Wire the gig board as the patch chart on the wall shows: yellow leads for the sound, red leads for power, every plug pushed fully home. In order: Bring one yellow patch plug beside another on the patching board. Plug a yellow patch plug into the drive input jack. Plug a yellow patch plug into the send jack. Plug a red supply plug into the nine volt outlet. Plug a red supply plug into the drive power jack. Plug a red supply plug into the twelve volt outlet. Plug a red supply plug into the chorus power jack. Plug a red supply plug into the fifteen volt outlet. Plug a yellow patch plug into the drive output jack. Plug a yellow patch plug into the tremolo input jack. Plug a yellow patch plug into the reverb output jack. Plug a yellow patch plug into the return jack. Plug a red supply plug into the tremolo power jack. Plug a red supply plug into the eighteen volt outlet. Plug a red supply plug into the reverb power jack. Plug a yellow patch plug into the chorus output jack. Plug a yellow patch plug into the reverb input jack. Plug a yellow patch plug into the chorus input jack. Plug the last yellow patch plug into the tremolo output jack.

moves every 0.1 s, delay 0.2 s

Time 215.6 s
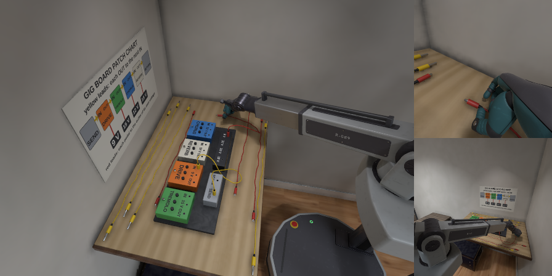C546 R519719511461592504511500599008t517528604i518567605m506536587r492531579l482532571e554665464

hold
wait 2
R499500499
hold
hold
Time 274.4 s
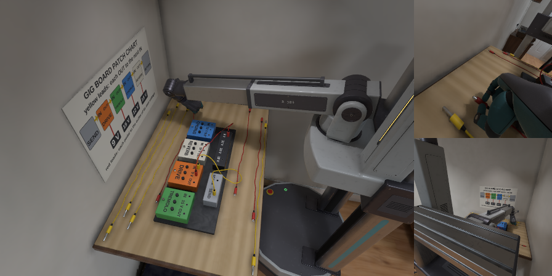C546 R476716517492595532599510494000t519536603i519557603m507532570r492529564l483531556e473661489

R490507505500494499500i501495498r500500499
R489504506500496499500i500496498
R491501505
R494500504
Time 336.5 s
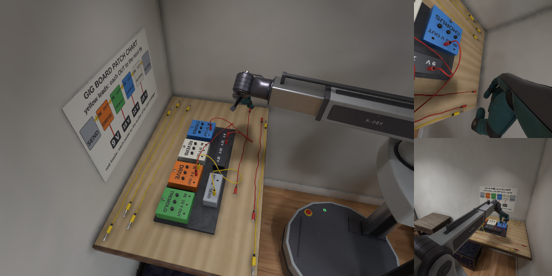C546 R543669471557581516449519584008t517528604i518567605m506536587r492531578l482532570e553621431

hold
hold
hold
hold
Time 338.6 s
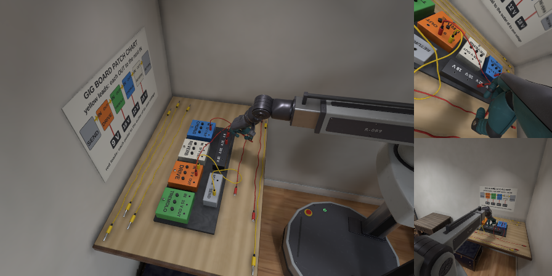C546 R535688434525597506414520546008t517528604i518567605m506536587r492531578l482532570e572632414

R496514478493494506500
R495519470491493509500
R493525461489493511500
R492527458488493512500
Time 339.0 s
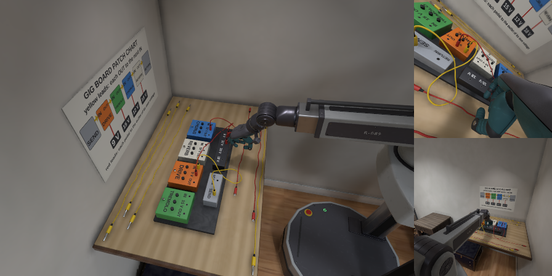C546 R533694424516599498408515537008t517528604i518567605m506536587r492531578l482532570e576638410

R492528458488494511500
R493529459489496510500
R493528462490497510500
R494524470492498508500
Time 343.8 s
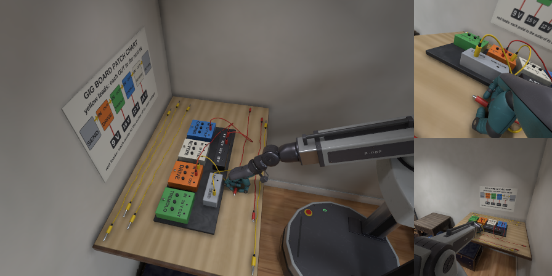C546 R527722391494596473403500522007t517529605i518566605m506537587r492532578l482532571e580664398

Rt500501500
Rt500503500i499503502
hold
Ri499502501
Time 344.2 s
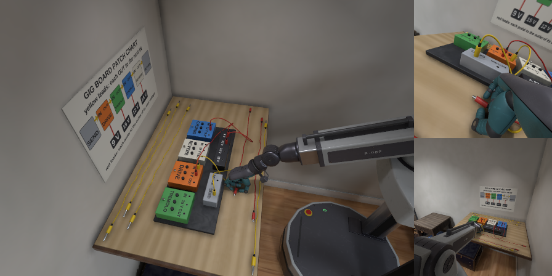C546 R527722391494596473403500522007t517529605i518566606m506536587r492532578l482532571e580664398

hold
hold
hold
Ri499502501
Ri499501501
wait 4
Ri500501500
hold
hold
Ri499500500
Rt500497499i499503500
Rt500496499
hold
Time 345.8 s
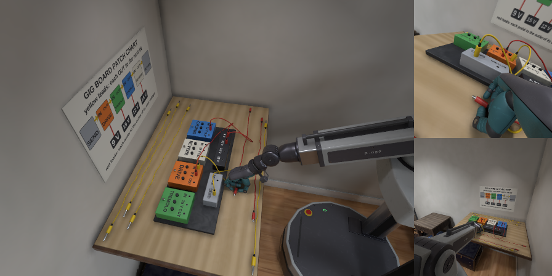C546 R527722391494596473403500522005t517531604i518566605m506536587r492532578l482532571e580664398

Rt500499500i499503501
Rt501502501i500499501
Rt500501500i500499500m500500499l500501500
Rt501505498i501494498m500499497r500499497l500500498
Rt501510496i502490495m500498496r500499496l501499496
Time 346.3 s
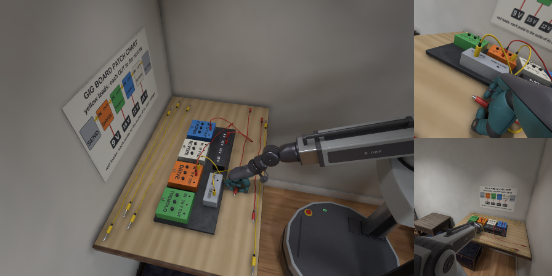C546 R527722391494596473403500522008t517528604i518567605m506536587r492532578l482532571e580664398

Rt501511496i502489495m500498496r500499496l502499496
Rm501498496r500499496l502500496
Rt499494502i498507504m500501503r499501503l500501502
Rt499493503i498509505m500501503r499501503l500500502
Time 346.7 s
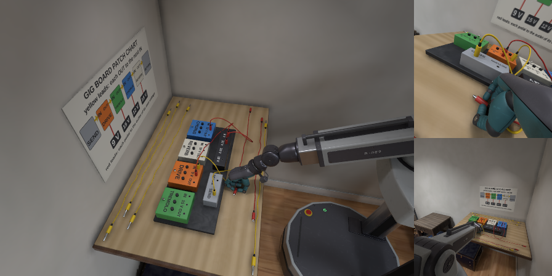C546 R527722391494596473403500522000t518536602i519558601m506534583r492531575l483531566e580665398

Rt500497501i500501502m500502504l499501505
Rt500504499i501493497m500501499r500499498l500500501
Rt501506498i502491497m500499497r500499496l501500498
Rt500505498i501494497m500498496
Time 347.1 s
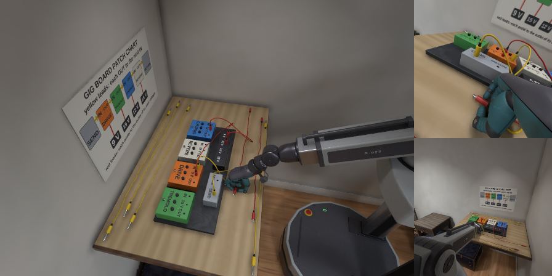C546 R527722391494596473403500522002t518532604i518563605m507535586r491532578l482532569e580665398

Rt501505498i501495498m500498496r500499496l501500497
R500501500t500506498i500495498m500499496r500499496l501500497
R500503501t500507497i501494497m500499496r500499496l501500497
R499504501t500508497i501493497m500499496r500499496l501500497
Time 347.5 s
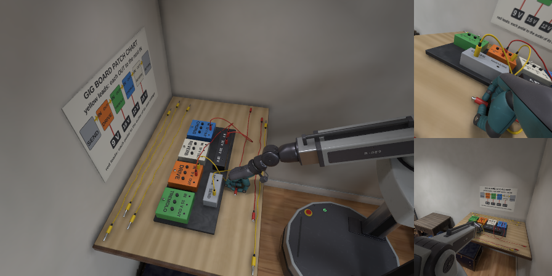C546 R527722391494596473403500522000t518535603i519557602m507534581r491530574l483531565e580665398

Rt501508496i502492496m500499496r500499496
R499503501t501509495i502491496r500499496l501500498
Rt501510495m500500497r500499496l501500498
R499503500t500511494i500490495m500500497r500500496
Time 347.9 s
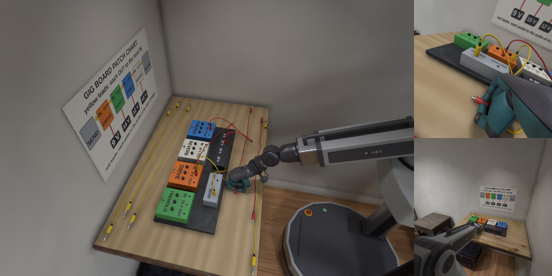C546 R527722391494596473403500522000t518537604i520556602m507533576r491529570l483531561e580665398

hold
Rt500512492i499489493m500500497r500500497l500500499
hold
Rt501512493m500500498r500500497l500500499
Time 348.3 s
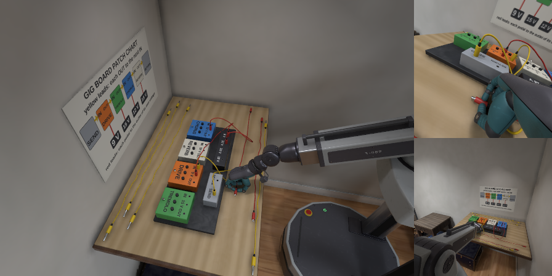C546 R527722391494596473403500522000t518537604i519556602m507533573r492529567l483531559e580665398

Rt501507496i501494497m500500503r500500501l500500502
Rt500500499i499503501m500499507r500501506l500500506
Rt499494500i498509503m500502508l500500508
Rt499493500i498509503m500504512l500501510
R499502501t499492502i499508502r500501503
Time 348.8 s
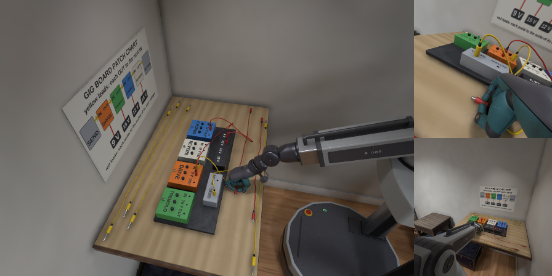C546 R527722391494596473403500522000t518537603i519558603m507532576r492529570l482531561e580665398

Rt500493502i499508502r500501503l500502506
Ri499507502r499501503l500501502
Ri499505502r499501503l500501502
Rt500498502i499502502
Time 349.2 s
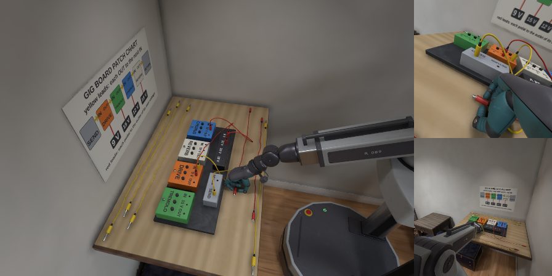C546 R527723391494596473403500522005t518530603i518565604m507536586r492531575l482532569e580665398

Rt500501500i500499500
Rt500505499i500495499m500499497r500499497l502500498
Rt501509497i502491496m500498496r500499496l502499496
Rm500498496r500499496
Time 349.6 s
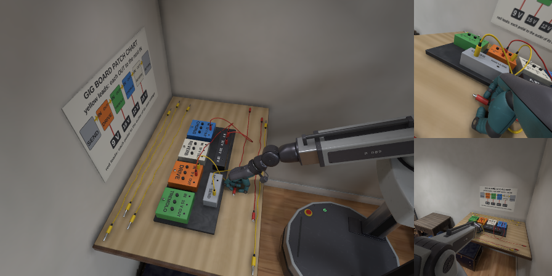C546 R527722391494596473403500522006t518530603i518565604m507536586r491531578l481532570e580665398

Rt500505499i501496499m500498496r500499496l502499496
Rt499494503i498507504m499502504r500501503l500501502
Rt499497502i499500502l500501505
R499503501t500503499i501494498m500501502r500500501l500501503
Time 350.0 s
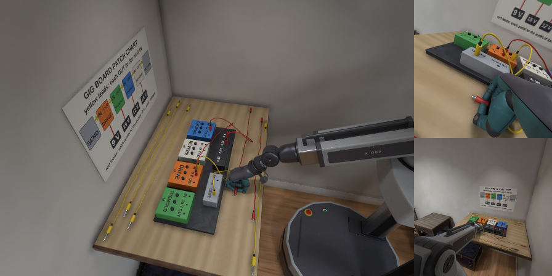C546 R527723391494596473403500522000t518536602i519559602m507534581r491530574l483531565e580665398

Rt501509497i502489495m500498496r500499496l501500497
R500504501t501510496i502489494r500499496l502499496
Rt500511496i502489494m500498496r500499496l502500496
R499504500m500499496r500499496l501500496
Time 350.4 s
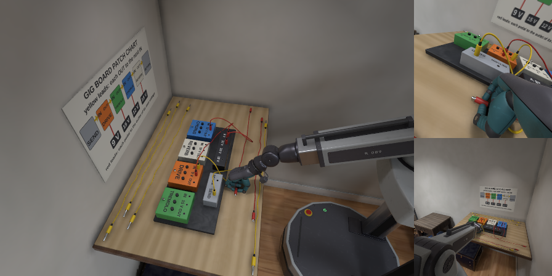C546 R527723391494596473403500522000t519536602i519557602m506534583r491530575l482532567e580665398

Rm501499496r500499496l501499496
Rt500511495i502489494m501499496r500499496l501499496
Rm500499496r500499496l501500496
Rm500499496r500499496
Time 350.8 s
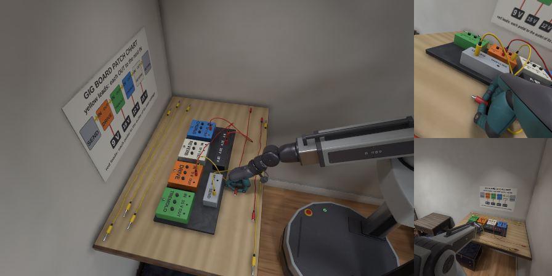C546 R528723391494596473403500522000t519537603i519557603m507533578r492529571l483531561e580665398

Ri501488493m500499496r500499496
Rt500511494m500500496r500500496l500500499
R498504500
R498499500
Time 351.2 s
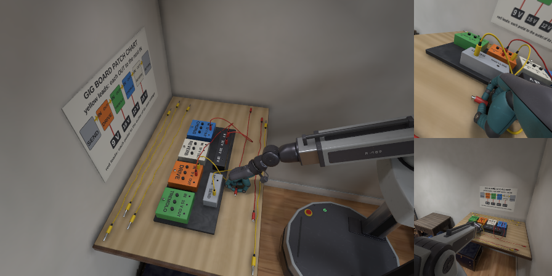C546 R528723391494596473403500522000t519537603i520557603m507532573r492528567l484531558e580665398

R497494497500499500500m500500498r500500497
R496489487
R495487476t501508495i502491495
R493486464t500505497i501494497
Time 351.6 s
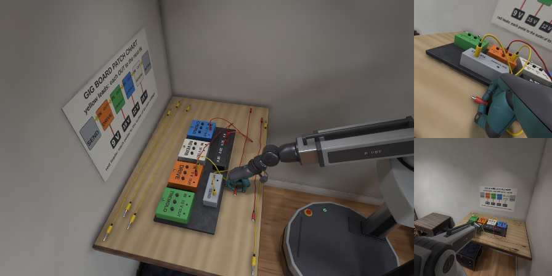C546 R527721390494596473402500522000t518537604i519557603m507532571r492528565l483531557e580663397

R492484458499500499500t501507496i501493496r500501498
R493484462498500499500t501508495i500491495
R494485471498500499500t501509494i501490494
R497491485t501511493i502489493
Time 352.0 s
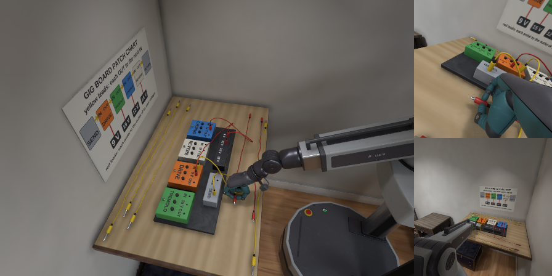C546 R524715375495596473402501522000t518537604i520557604m507532570r492529565l483531556e577657384

Rt501512493i502488493
R500500501t501512492
Rt501509495i502491495
Rt501506496i500494496
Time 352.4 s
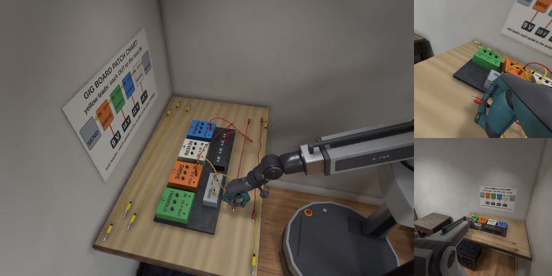C546 R523712369496596472402502522000t518537604i520556603m507532570r492529564l483531557e577656381

hold
Ri499494497
hold
hold
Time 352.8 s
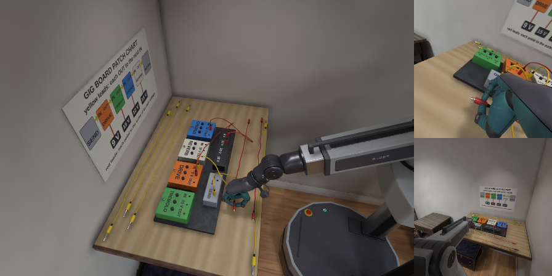C546 R523712369496596471402502522000t518537605i520557603m507532570r492529564l483531557e577656381

R501509499499500501500
R503518497499500502500
R504520496500500502500
R503516497
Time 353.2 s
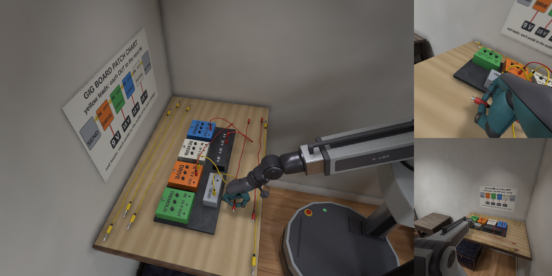C546 R524714368495595471402501522000t518537605i519557604m507532570r492529564l483531557e578659381

R501512499t500506497i502493496
R500508500
R500505500
Rt500504497i500495496
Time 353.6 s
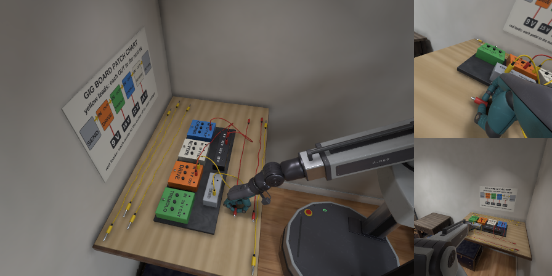C546 R525720367493595471402500522000t518536605i520557604m507532570r492529564l483531557e578664380

R500501501t500502499i499498499r500500499
Rt501500500i499501500r500500501l500500501
Rt500499500r499500500l499500500
Rt500499500i500501500r500500499l500500499
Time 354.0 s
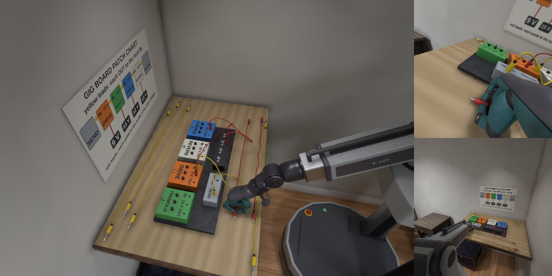C546 R525722367493595471402500522000t517536605i519557604m507532570r492529564l483531557e579664379

Rt500498499r500500499l501500500
Rt500496501i500503501l501500500
Rt500493499i500508501m500501505r500500503l500500502
Rt500493499i499508501m500501510l500500508
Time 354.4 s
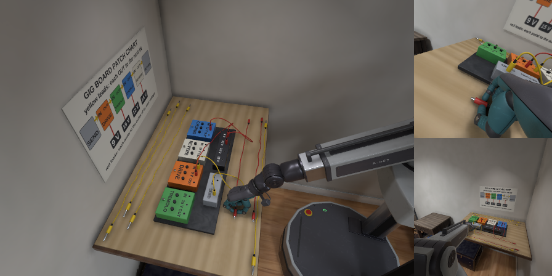C546 R525722367493595471402500522000t517534605i519559604m507532570r492529564l483531556e579664379

Rt500497499m499503513r499501509l500500507
Rm499503510l500501510
Rt500501500m500503507r499501504
Rm500501503r500501503
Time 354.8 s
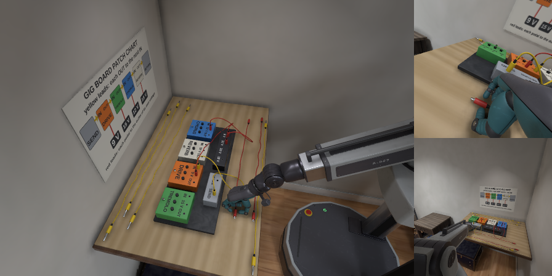C546 R525722367493595471402500522008t517528604i518567606m506534581r492529571l483531563e578664379

R500497502m500501503r500501503l500501504
R500494503l500501502
R500493504l500501502
R500493504l500501502
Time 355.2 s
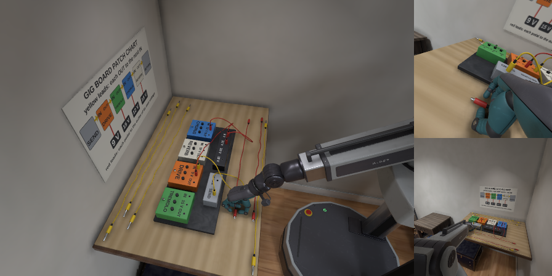C546 R525721367493595471402500522008t517528604i518567606m506536586r492531577l482531569e579663380

hold
hold
hold
R499500501499498500500
